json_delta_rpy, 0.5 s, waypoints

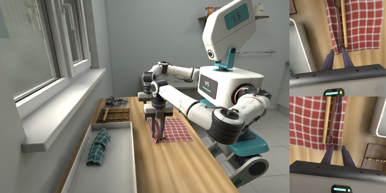R 468 -59 23, 0 8 -100, 100 2 0, 33. L 450 148 39, 1 -9 -100, -100 -1 -1, 30. Base. Camera 561 803 485, -7 -94 -34, -100 8 -1

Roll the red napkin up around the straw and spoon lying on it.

{"right": {"position": {"x": 1.3, "y": 0.0, "z": -7.6}, "rotation": {"roll": 0.0, "pitch": -0.2, "yaw": 0.0}}, "left": {"position": {"x": 1.7, "y": 0.1, "z": -6.8}, "rotation": {"roll": 0.0, "pitch": 0.2, "yaw": 0.3}}}
